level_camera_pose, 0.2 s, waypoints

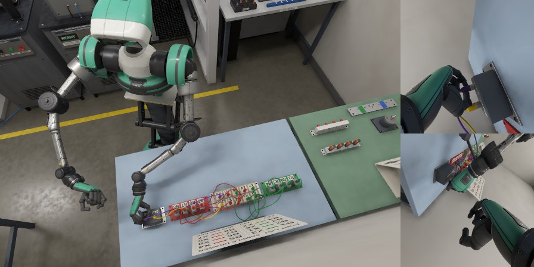R -497 974 143, 23 17 -96, 97 -1 23, 15, tips 17 26 107, 17 68 108, 6 43 74, -10 40 66, -21 39 59. L -287 1103 113, 61 46 -64, 73 -1 69, 1, tips 14 -36 104, 19 -58 108, 6 -45 62, -10 -43 55, -22 -42 51. Base. Camera 2021, -3 88 47, 100 3 0
R376744286523517404597499523015t500500500i500500500m500500500r500500500l500500500 L428776278561546436573499569001t500500500i500500500m500500500r500500500l500500500 B500500500

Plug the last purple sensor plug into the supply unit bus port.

R376744285523517404597499523015 L429778278562546436573498569000t504481489i504521486m500501501r500501500
